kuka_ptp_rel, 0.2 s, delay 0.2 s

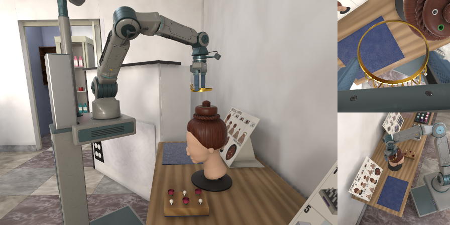R joints 95 47 82 97 132 -78 -124, 426 -340 1135, 3 0 -100, -86 -50 -2, 107. Torso joints 593. Camera -260 -1018 1183, 58 80 -18, 81 -59 -2

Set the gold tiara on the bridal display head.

PTP_REL {A1 2.61, A2 2.96, A3 0.74, A4 -3.22, A5 -2.52, A6 -2.80, A7 -13.00}
GRIP(99.9)
